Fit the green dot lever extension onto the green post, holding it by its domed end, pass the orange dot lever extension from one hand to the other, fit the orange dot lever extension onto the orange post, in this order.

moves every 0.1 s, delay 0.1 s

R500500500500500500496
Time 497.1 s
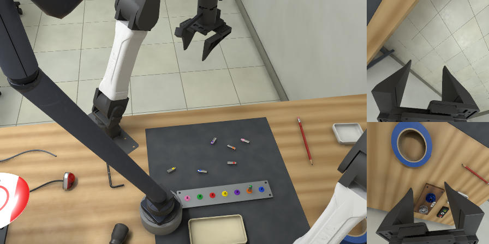C549 R613668357497600498432499573075 L512668465500600498431501573075

R493500501501497500500
R481500501502493499492
R466501500503488499500
R453500501504484498492
R446501501505481498500
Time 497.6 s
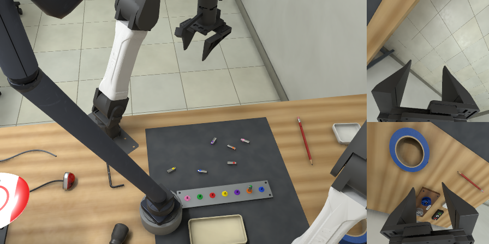C549 R603670357498600500423498564056 L512668465500600498431501573075

R442503500505480498493
R443505499504481499500
R443506499503482499492
R444506499503482499500
R444506498503482498492
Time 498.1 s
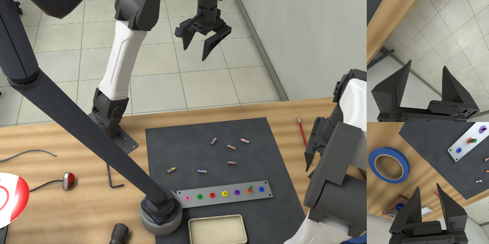C549 R575672358500600506406498534033 L512668465500600498431501573075

R445505497503482497500
R446504497503482497494
R450506497503483497500
R455510496503484498500
R467515496501489498500
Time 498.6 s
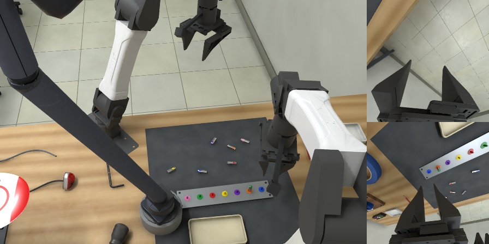C549 R553675358500599510400500508027 L512668465500600498431501573075

R480519497499494498500
R491518498
R496516498
R499512498
hold
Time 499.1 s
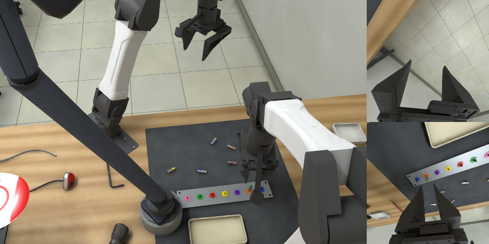C549 R547681357501599510400500502027 L512668465500600498431501573075

R500505499
hold
hold
R501504500
R502508504497500501500
R504514506496499502500
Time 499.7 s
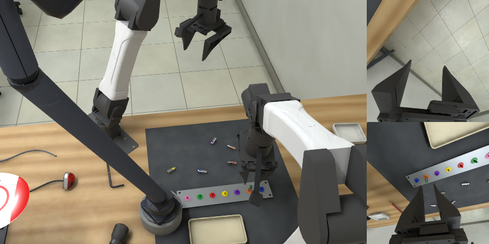C549 R547682358500600509400500502027 L512668465500600498431501573075

R504519504495498502500
R503520501497499502497
R501518498
R501514496
hold
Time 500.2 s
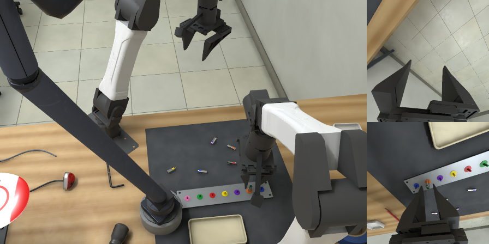C549 R548689358498600505400498501024 L512668465500600498431501573075

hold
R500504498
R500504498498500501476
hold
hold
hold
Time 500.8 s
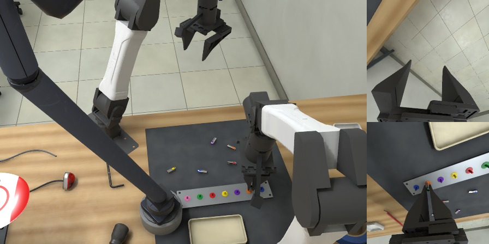C549 R548690358498600504400498502007 L512668465500600498431501573075

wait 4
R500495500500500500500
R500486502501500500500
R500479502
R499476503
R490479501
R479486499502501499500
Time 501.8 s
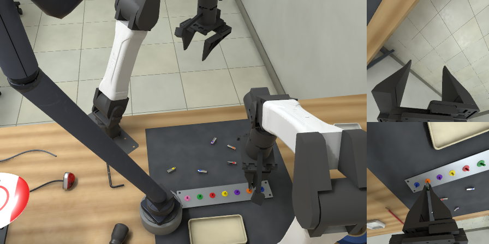C549 R548685358498600504400498501008 L512668465500600498431501573075

R464495497
R454500497501500498500
R449502497
R450504497
R458503497
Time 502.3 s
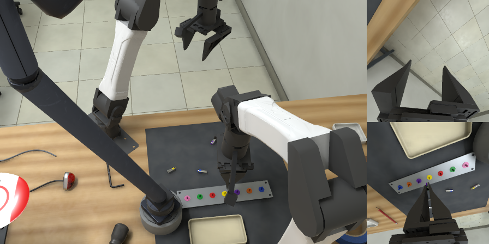C549 R529684356499600505400499501007 L512668465500600498431501573075

R467502499
R477501501501500499500
R486501502
R492500503
R496500503
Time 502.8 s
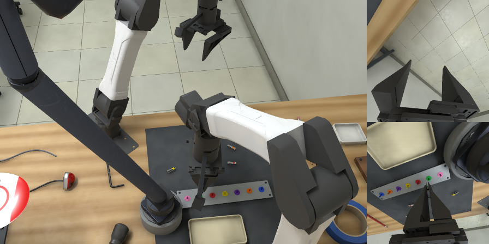C549 R518685355500600504400500501007 L512668465500600498431501573075

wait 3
R500501500501501500500
R501502498501502500500
R501503498501502500500
R501502497501502500500
R501504498500501499500
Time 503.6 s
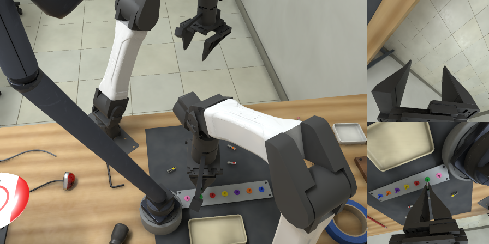C549 R518686354500600504400500502007 L512668465500600498431501573075

R501506498499501499500
R500508499
R500510499
R501513499
R501514499500501498500
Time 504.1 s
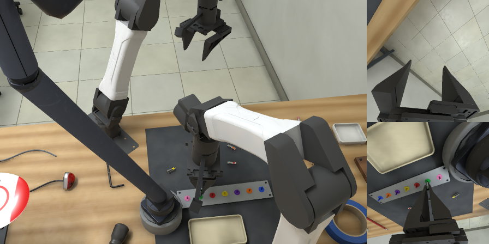C549 R518687354500600504400500503007 L512668465500600498431501573075

R501516499
R501519499
R501523499
R501524500
R500517502500500499500
R500511503501500499500
R499509504
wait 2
R500513502498500500500
R501517500496500500500
R500518499499500498500
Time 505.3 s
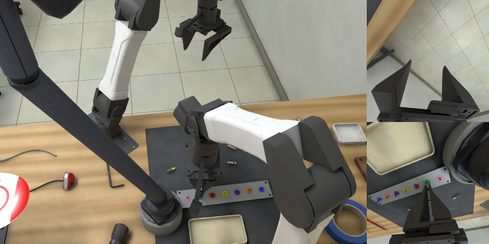C549 R518688354499600504400499503007 L512668465500600498431501573075

R499517500502500497500
R500518500504501497500
R500516499504500499500
R500514499500500501500
R500514500496500502500
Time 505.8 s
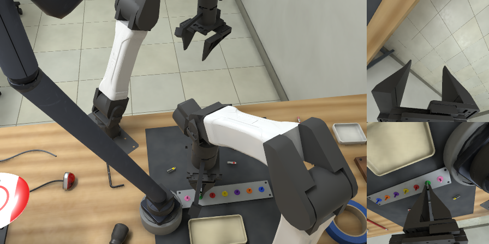C549 R518689354500600508400499503007 L512668465500600498431501573075

R500519499496500500500
R500522497497500497500
R500515499498500497500
R499507500499501498500
R499505500
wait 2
R499505500499500499514
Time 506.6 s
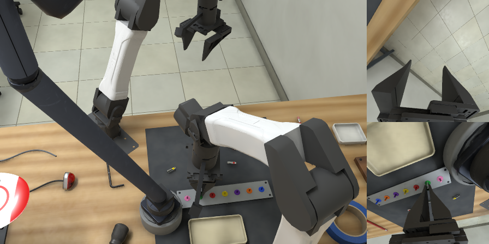C549 R518689354499600507400499503007 L512668465500600498431501573075

hold
hold
hold
R499502500 L500500499500501500500
R499489501501500500500 L504501491500504498500
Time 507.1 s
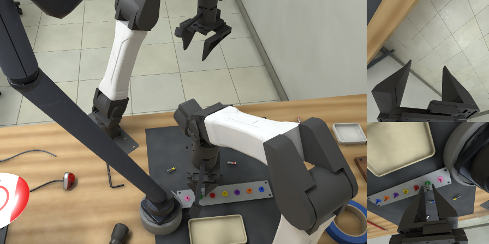C549 R517689354499600507400499503021 L513668465500600499432501573075

R500474500502500501500 L507501483500509496493
R499467495504497503500 L511502472500515495500
R497467490508494506500 L514501466501518494495
R494472488512491508500 L514501463502520493500
R492476488514489510500 L513501463502520493495
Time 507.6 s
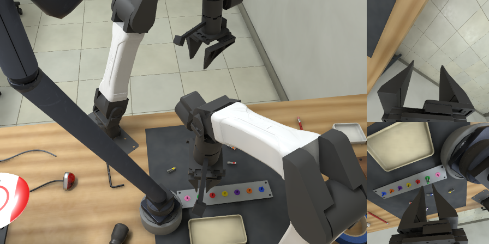C549 R517678351493599515400493497021 L517670453505600498448504586063

R494481485514489509500 L513502463501520494500
R496484484513489509500 L514503463501521494495
R496484484513489509500 L513504462500521494500
R495484486514489509500 L513503461500521494496
R494483485514489509500 L513502461501521493500
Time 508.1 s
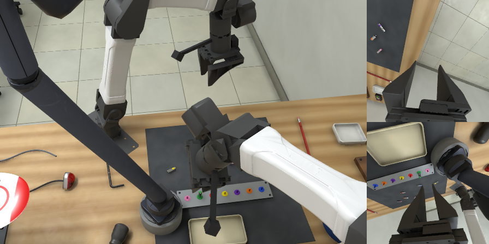C549 R514669345475591533404481478021 L523673436512599496478507597049

R495484485514489509500 L513501461501520493495
R496484486514489508500 L513502461501520493500
R497485487513490507500 L514503461500521494495
R497488490510492506500 L514503462500521494500
R499492493508494504500 L513503462500521494495
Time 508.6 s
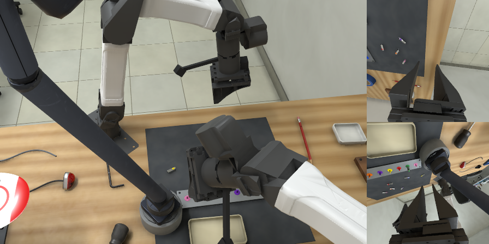C549 R512661339457578545412475459021 L530674418519598492510506599039

R500496496506496502500 L512506462501521495500
R500498498504498501500 L512509462501521496495
L511509463500521496500
R500501501502499500500 L510509465500520496496
L509512466500520496500
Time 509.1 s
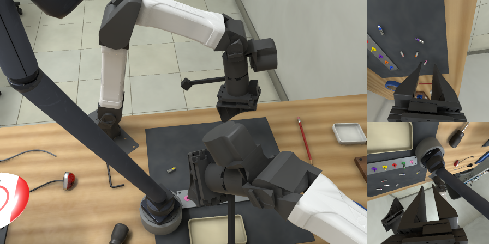C549 R512659338454575547414475455021 L535676402524596486541503591025

L507516468500518497500
L505518478501512499500
L503519488502506500500
L501517495
L499514498
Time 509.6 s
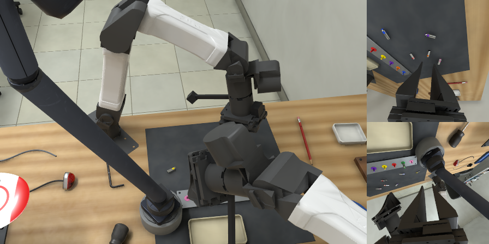C549 R512659338453575547414475455021 L538682393525595483555500584025

L499510499
hold
hold
hold
L499511500501502498500
L500518501501504496500
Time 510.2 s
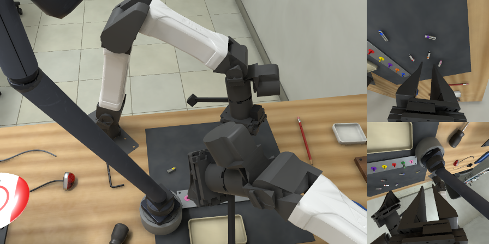C549 R512659338453575547414475455021 L538684393526595483555499583025

L498524502
L498523501501503499500
L499518500
L500514501
L498511500501501501500
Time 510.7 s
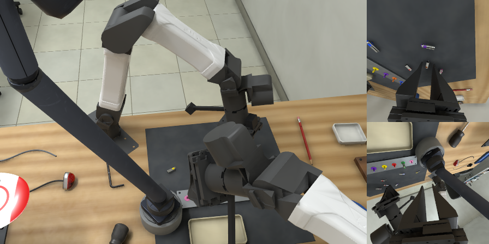C549 R512659338453575547414475455021 L538692394528594483557497582025

hold
L497507501
hold
hold
L498507499501500502495
L498508499500499502500
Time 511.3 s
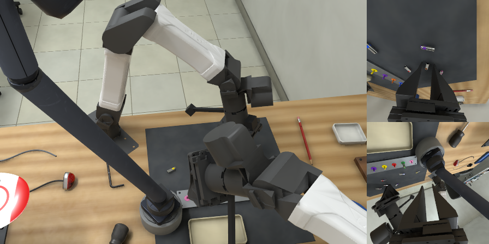C549 R512659338453575547414475455021 L538693393528595483558498582020

L498509499
L498509499
hold
L498509499500500501480
hold
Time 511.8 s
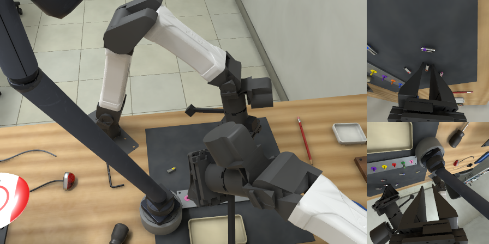C549 R512659338453575547414475455021 L538694393528595483557498582007

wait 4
L497507499
L499493498500499500500
L498479494499500498500
L490471482494502494500
L484468468488504488500
L477471460485505486500
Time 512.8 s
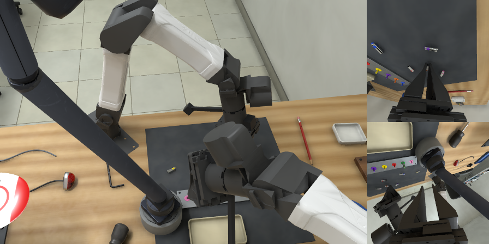C549 R512659338453575547414475455021 L535688390530593479558499581007

R501502501 L473477458484505486500
R503502505503498502500 L471481458485505487500
R507502509505496504500 L470482458485505488500
R513502514508495506500 L471481460486505487500
R516503518511493508500 L472480462486504487500
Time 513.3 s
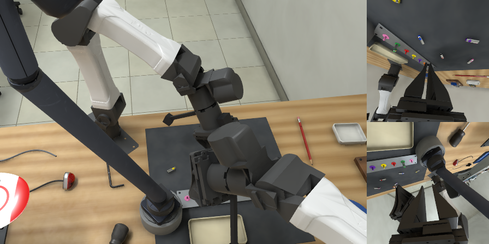C549 R514660340450572548416474452021 L523677371546577456565504576007

R515504520513493508500 L472480462486504487500
R511507520512493507500 L473481463486504488500
R504509517 L477485469488504490500
R499512513 L483490478491502493500
R497510508501500500500 L489494486495501495500
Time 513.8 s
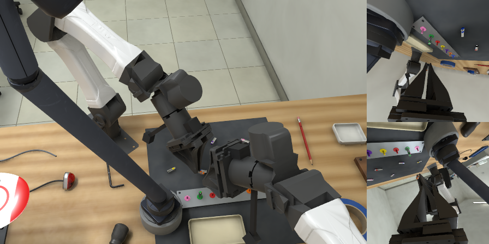C549 R519662348439559554423474441021 L512669355555557439571507570007

R497508505 L493496491497501497500
hold
R498505501 L498499498498500499500
hold
hold
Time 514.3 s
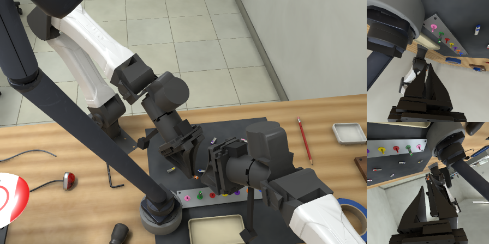C549 R518664350439558554423475441021 L509668353556553436572507569007

hold
R495510503500500500500
R491516506
R490518508501501500500
R490516509
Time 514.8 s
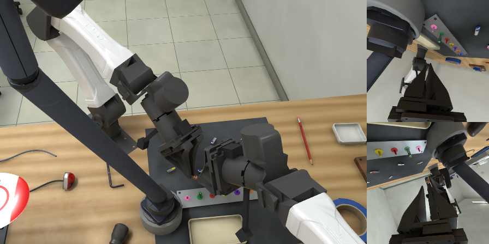C549 R515668352439558554423475441021 L509668353556553436572507569007

R492512507
R495509504
R498506501499500500500
R499505500
hold
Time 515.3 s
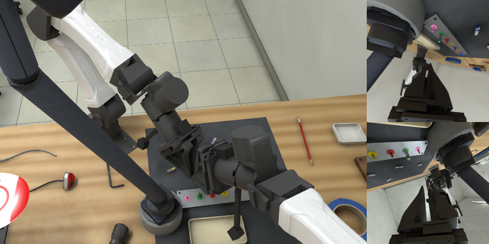C549 R513670354439557555423475441021 L509668353556553436572507569007

hold
hold
R500503499500500500479
hold
L499499498
hold
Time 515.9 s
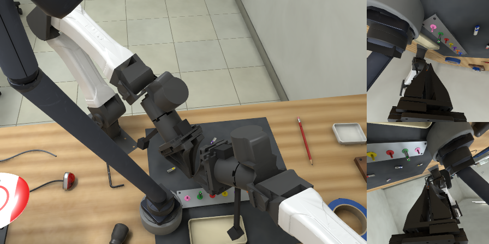C549 R513670354439557555423475441007 L509668353557553437572506570007

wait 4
L499499498499500500516
hold
hold
hold
R503500498 L496500501
R508493495499500499500 L491501508500500501500
R515492495496499496500 L485502515501500501500
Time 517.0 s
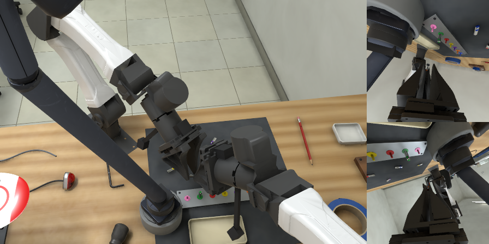C549 R513670354439558555423475441007 L509667353557553437572506570023

R520495500492499492500 L479503519
R523499505490500489500 L478505520
R524503506489501487500 L481506516
R524505506488500486500 L486507511
R525506507488500486500 L490506508
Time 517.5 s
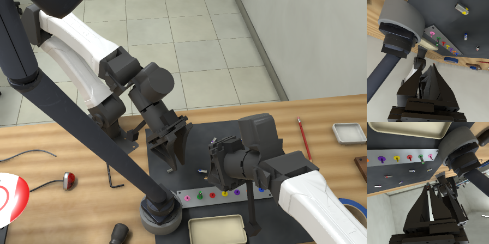C549 R523671353450575545419479445007 L501667360557553437571506570023

R525505507488500486500
R525505506488500486500 L496505504
R525505506487500486500
R527506506487500486500
R527507506487500486500
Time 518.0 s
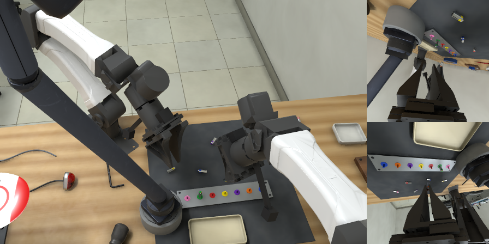C549 R535675355469591527415487449007 L500667361557553437571506570023

R527508506487500485500
R526509507488500486500
R524509507488500487500
R520511506490500489500
R514516503493499492500
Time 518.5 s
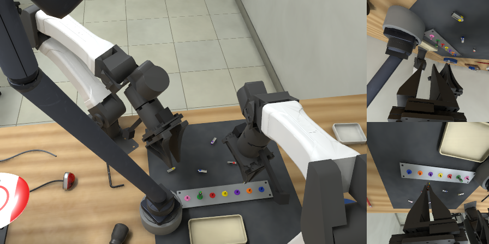C549 R546679357490599507413495451007 L500667361557553437571506570023

R509517500
R505514500
R503510499
R503507498
R503505498
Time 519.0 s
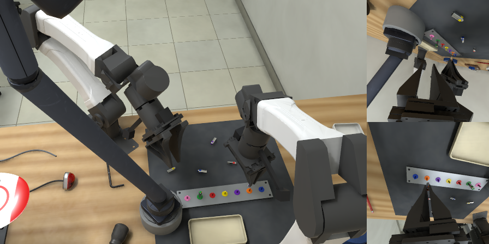C549 R548684358494600504413497451007 L500667361557553437571506570023

hold
hold
hold
R503505498498497499500
R503507497498495499500
R503508497499495499500
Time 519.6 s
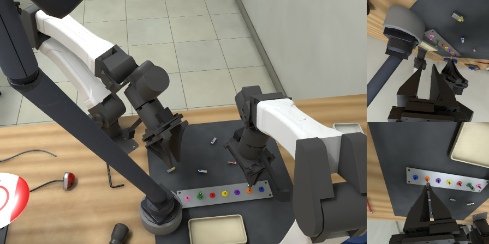C549 R548685358494600503415497448007 L500667361557553437571506570023

R503507498499496499500
R502506499
R502506499
R502507499
R501509499
